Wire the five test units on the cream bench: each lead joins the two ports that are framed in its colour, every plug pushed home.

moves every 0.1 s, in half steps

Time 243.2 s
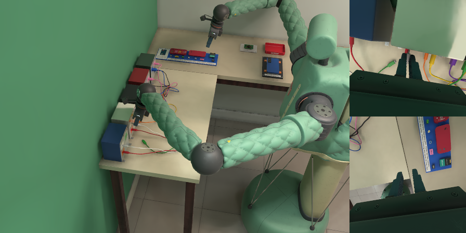C543 R552795717474597504518500598023e670754787 L458823580472596505518500598007e537756468

hold
hold
L508498496
L514498496
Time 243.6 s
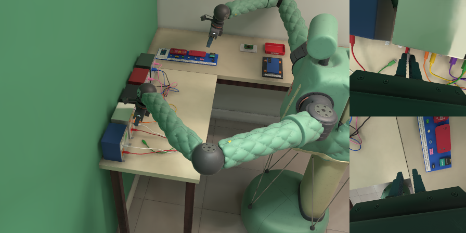C543 R553794717474597504518500598023e670754787 L459822580472596505518500598007e538756468

L512498495
hold
hold
hold
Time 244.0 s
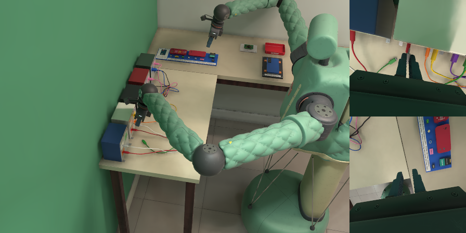C543 R553794717474597504518500598023e670754787 L460822580472596505518500598007e538756467

L500496500501500496500
L498494499501500490500
L496492499499500486500
L496492499497500485500
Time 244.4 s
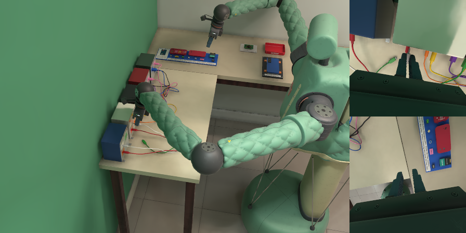C543 R553794717474597504518500598023e670754787 L460822580478597505518499598007e537756469

L496494499497500485500
L493494499496500489500
L492496501
L490498499
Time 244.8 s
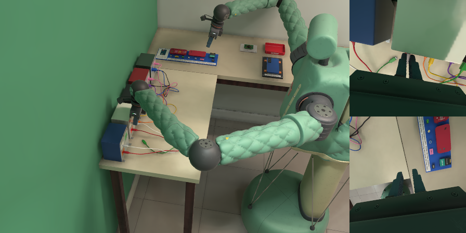C543 R553794717474597504518500598023e670754787 L458821580486599502518500598007e535756473

L490498499
L489498501
L489498501
L486498501502500501500
